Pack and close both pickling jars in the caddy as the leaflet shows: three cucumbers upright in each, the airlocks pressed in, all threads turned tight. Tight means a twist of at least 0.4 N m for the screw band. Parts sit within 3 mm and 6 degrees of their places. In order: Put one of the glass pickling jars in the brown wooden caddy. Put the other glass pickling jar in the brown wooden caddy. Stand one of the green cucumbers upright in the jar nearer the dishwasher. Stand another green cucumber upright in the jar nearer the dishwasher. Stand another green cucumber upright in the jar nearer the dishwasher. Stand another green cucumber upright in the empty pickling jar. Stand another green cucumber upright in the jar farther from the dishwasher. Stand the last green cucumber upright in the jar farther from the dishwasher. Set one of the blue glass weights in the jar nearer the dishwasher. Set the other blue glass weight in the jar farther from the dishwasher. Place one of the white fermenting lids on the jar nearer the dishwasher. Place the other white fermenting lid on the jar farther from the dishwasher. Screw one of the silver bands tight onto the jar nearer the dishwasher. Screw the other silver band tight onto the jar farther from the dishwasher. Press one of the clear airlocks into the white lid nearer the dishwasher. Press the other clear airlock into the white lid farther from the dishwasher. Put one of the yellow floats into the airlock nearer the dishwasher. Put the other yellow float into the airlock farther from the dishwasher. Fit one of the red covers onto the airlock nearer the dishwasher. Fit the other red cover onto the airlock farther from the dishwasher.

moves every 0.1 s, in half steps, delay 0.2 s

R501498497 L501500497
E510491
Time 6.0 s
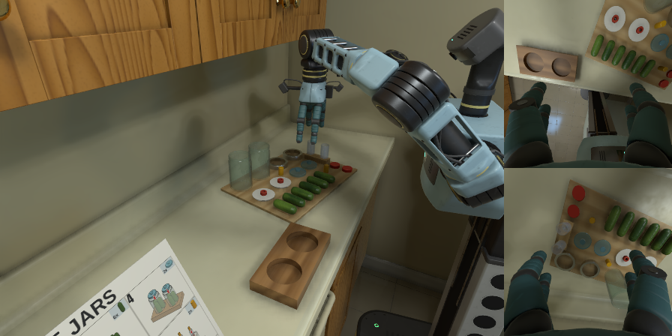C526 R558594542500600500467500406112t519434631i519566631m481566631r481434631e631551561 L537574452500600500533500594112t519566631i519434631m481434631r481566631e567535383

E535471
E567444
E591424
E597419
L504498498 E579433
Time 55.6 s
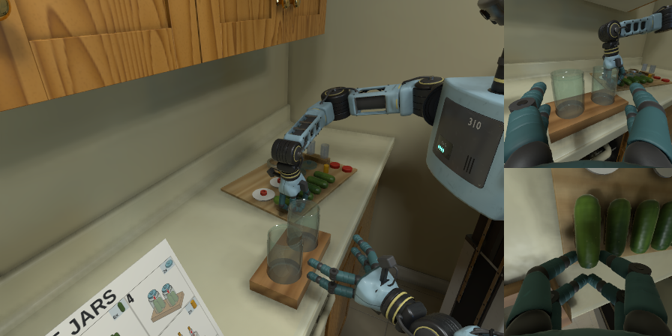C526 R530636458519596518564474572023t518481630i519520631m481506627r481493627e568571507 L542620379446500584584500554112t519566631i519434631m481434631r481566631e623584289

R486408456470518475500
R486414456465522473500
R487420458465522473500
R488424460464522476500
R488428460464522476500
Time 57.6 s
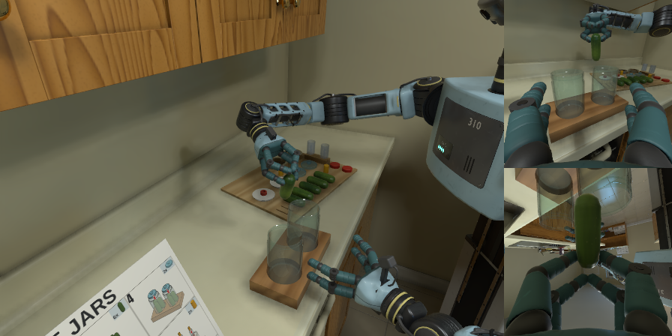C526 R519591421543538418589494544023t518481630i519520631m481506627r481493627e565577499 L542620379446500584584500554112t519566631i519434631m481434631r481566631e623584289

R490492450457522490500e514546492
R489492446458522491500
R489492442462520492500
R486492439470518495500
R489500446480512498500
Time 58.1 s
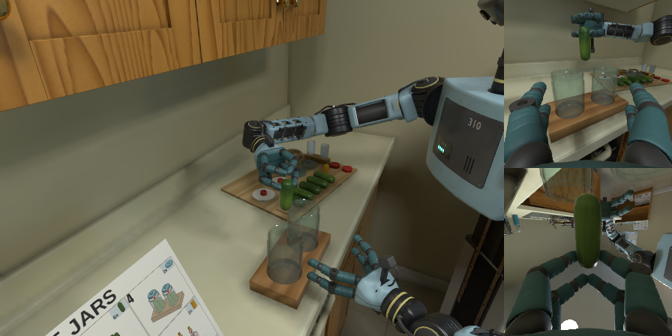C526 R516589408531507405595498531023t518481630i519520631m481506627r481493627e567586497 L542620379446500584584500554112t519566631i519434631m481434631r481566631e623584289

R493514462
R499522481494504500500
hold
hold
R503502501500500500500
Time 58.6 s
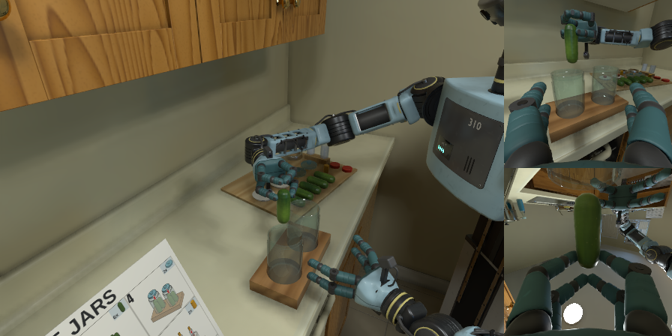C526 R514591402527500404596500527023t518481630i519520631m481506627r481493627e567590492 L542620379446500584584500554112t519566631i519434631m481434631r481566631e623584289

hold
hold
hold
hold
hold
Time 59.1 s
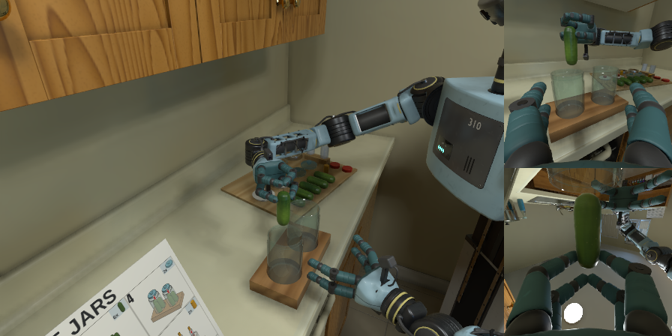C526 R514591402527500404596500527023t518481630i519520631m481506627r481493627e567590492 L542620379446500584584500554112t519566631i519434631m481434631r481566631e623584289

hold
R503518501
R503538501502502499500
R503558501
R503566501
R503566501
R504562500
